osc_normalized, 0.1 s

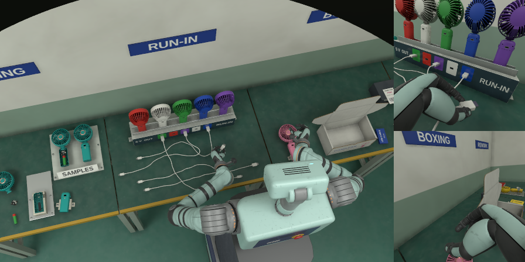R 392 -248 255, 75 25 -62, 31 -95 -1, 14, tips 13 21 105, 13 58 105, 6 37 62. L 431 75 65, 57 -59 -57, -71 -70 2, 4, tips 13 -29 104, 13 -53 106, 6 -38 53. Base. Camera -228 397 1894, 39 -11 -91, -23 -97 2

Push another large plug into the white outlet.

[0.000, 0.000, 0.000, 0.000, 0.000, 0.000, 0.65, 0.000, 0.000, 0.000, 0.000, 0.000, 0.000, 0.000, 0.000, 0.000, 0.036, 0.070, 0.000, -0.007, -0.002, 0.114, 1.00, 0.000, 0.000, 0.000, 0.000, 0.000, 0.000, 0.000, 0.000, 0.000, 0.000, 0.000, 0.000]
